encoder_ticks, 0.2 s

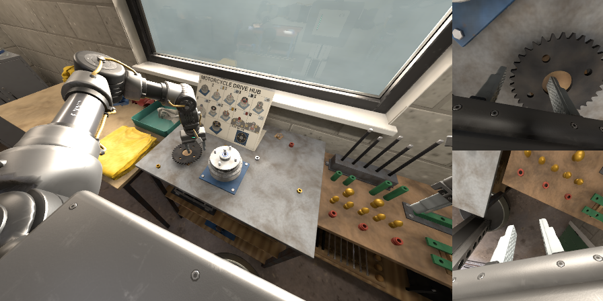R joints 135 50 -125 123 -76 23 124, 430 -360 251, 0 0 -100, 54 -84 0, 39. L joints 100 41 -126 93 -60 6 -1, 537 363 33, 0 0 -100, -61 80 0, 67. Torso joints 762. Base. Head 22 49. Camera 122 30 606, 61 25 -75, 38 -92 0
3581,2622,625,3452,1178,2310,3461,39,3183,2514,612,3107,1368,2113,2032,67,762,0,0,2048,2303,2603

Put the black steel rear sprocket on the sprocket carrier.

3581,2622,625,3452,1178,2310,3461,39,3182,2513,613,3106,1368,2113,2032,27,762,0,0,2048,2302,2603
